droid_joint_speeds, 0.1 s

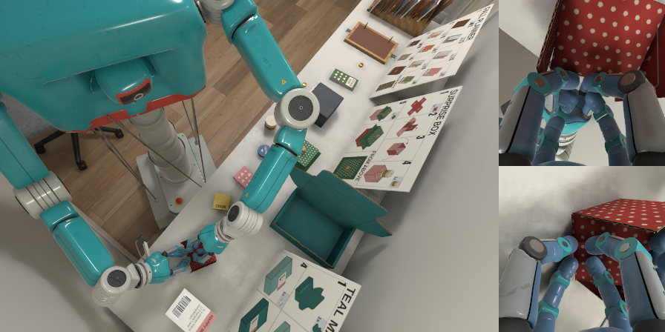R joints 38 7 -16 59 61 -78 -27, 509 -42 20, -2 71 -71, 73 49 47, 15, tips 0 -15 123, 13 0 123, 0 14 123, -14 0 123. L joints 67 31 -82 71 -66 37 94, 509 4 73, 4 -69 -73, 49 65 -58, 12, tips 0 12 121, 12 0 122, 0 -14 123, -14 0 123. Torso joints 503. Base. Camera 575 76 856, -29 21 -93, 41 91 8

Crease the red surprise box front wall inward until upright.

[-0.03, 0.01, 0.00, 0.05, 0.00, -0.01, 0.01, 0.88, 0.000, 0.000, 0.000, 0.000, 0.000, 0.000, 0.000, 0.000, 0.000, 0.000, 0.000, 0.000, -0.17, -0.05, 0.10, -0.11, -0.06, -0.01, -0.65, 0.74, 0.000, 0.000, 0.000, 0.000, 0.000, 0.000, 0.000, 0.000, 0.000, 0.000, 0.000, 0.000, 0.000, 0.000, 0.000, 0.00]
